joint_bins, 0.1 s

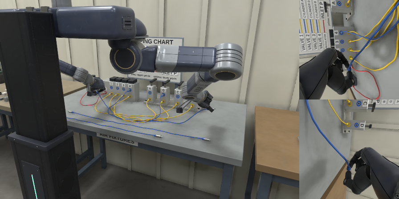R joints 74 86 -126 102 -6 -42 47, 525 -431 956, 39 -68 -62, 88 47 3, 2, tips 18 34 106, 19 58 108, 6 45 63, -10 43 56, -22 41 51. L joints 60 82 -122 110 2 -56 43, 522 281 956, 43 58 -69, -81 59 -2, 2, tips 18 -35 106, 19 -59 108, 6 -45 64, -10 -43 56, -22 -42 51. Torso joints 647. Base. Camera -538 -563 1366, 86 39 -33, 41 -91 0

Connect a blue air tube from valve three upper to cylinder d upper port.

129 131 129 130 123 141 126 0 128 128 128 128 128 128 128 128 128 128 128 128 128 128 128 129 133 129 128 129 142 124 0 128 128 128 128 128 128 128 128 128 128 128 128 128 128 128 128 128 128 128
